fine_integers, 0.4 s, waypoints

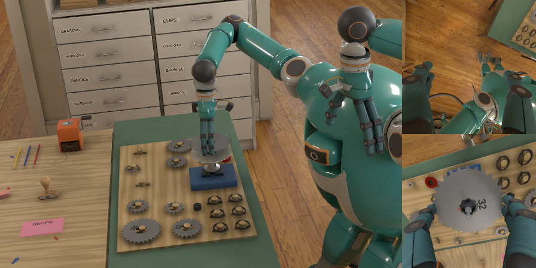R 340 -328 163, 0 2 -100, 51 86 1, 121, tips 0 -69 146, 12 69 147, -12 68 148. L 302 320 470, 0 0 -100, 0 -100 0, 126, tips 0 75 145, 12 -74 147, -12 -74 147. Base. Camera 1024 1226 1092, -34 -81 -47, -90 42 -7
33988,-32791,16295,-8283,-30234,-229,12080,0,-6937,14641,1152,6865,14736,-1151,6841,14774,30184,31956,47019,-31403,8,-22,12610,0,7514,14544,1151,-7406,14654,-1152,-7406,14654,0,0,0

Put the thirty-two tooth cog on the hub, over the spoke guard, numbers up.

33941,-32954,16104,-8316,-30315,-222,10646,0,-5478,14966,1152,5772,14959,-1152,5746,15061,30216,31982,47000,-31421,-2,-1,12610,0,7514,14544,1152,-7406,14654,-1152,-7406,14654,3,19,0
